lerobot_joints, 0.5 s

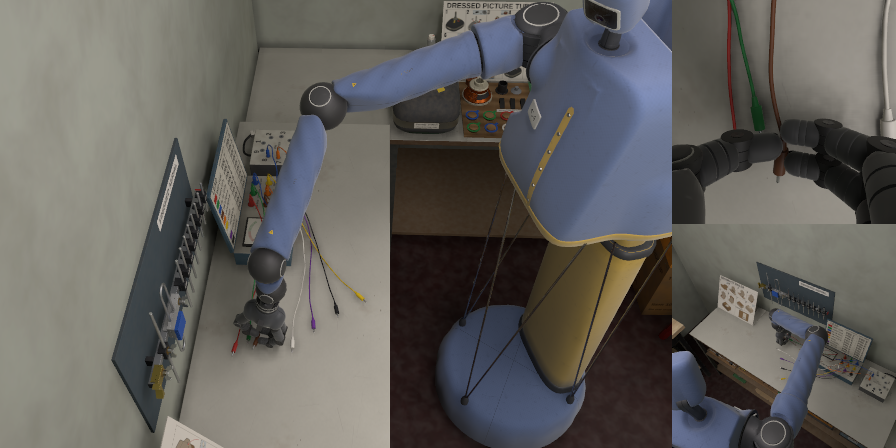R joints 79 6 -110 65 -66 -14 -1, 898 43 834, 20 -10 -97, -86 46 -22, 0, tips 0 -13 160, 15 6 158, -15 11 160. Torso joints 867. Base. Camera 898 1048 2503, -14 -62 -77, -97 24 -2
{"j1.pos": 79.4, "j2.pos": 5.6, "j3.pos": -109.7, "j4.pos": 64.8, "j5.pos": -66.4, "j6.pos": -14.3, "j7.pos": -0.8, "grip.pos": 0, "thumb_x.pos": 0.0, "thumb_y.pos": -12.9, "thumb_z.pos": 159.7, "index_x.pos": 15.2, "index_y.pos": 6.2, "index_z.pos": 158.5, "middle_x.pos": -15.2, "middle_y.pos": 11.2, "middle_z.pos": 160.2, "t1.pos": 867.3, "forward.pos": 0.0, "left.pos": 0.0, "turn_left.pos": 0.0}

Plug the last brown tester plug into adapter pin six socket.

{"j1.pos": 80.4, "j2.pos": 6.8, "j3.pos": -108.5, "j4.pos": 67.0, "j5.pos": -67.6, "j6.pos": -14.2, "j7.pos": 0.9, "grip.pos": 0, "thumb_x.pos": 0.0, "thumb_y.pos": -1.9, "thumb_z.pos": 153.7, "index_x.pos": 15.2, "index_y.pos": 1.2, "index_z.pos": 156.5, "middle_x.pos": -15.2, "middle_y.pos": 1.2, "middle_z.pos": 156.2, "t1.pos": 867.3, "forward.pos": 0.0, "left.pos": 0.0, "turn_left.pos": 0.0}
